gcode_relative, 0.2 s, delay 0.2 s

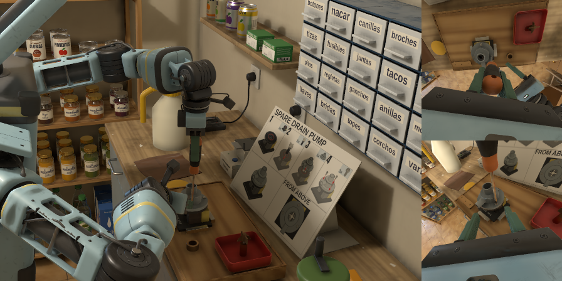R 420 -78 151, 54 65 -53, 77 -64 1, 56. L 476 -39 265, 0 0 -100, -31 -95 0, 32. Base. Camera 79 -1225 877, 32 85 -42, 94 -33 3

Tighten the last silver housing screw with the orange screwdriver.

T2 G91 G1 X0.3 Y-0.4 Z0.0 A0.0 B0.0 C0.0 S0.0
